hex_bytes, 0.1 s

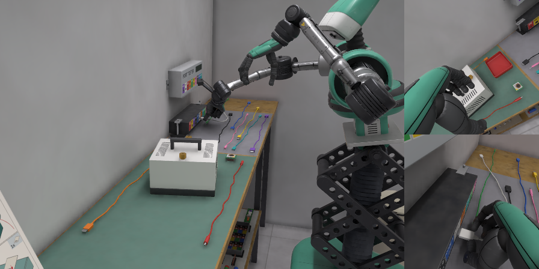R 18 512 1831, -44 89 13, 29 1 96, 7, tips 14 31 106, 18 62 109, 7 45 63, -10 43 56, -22 42 52. L 180 231 1286, 0 100 0, 97 0 -26, 61, tips 15 -9 125, 21 -85 126, 4 -85 125, -12 -86 122, -27 -87 110. Base. Camera 538, 0 30 95, 100 -1 0

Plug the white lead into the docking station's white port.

7E07FE7EC8047F87D3E8C80080080080080C8018007F980D8008008008008008008008008008008008005E0800800800800800800800800800800800800800800800800800800
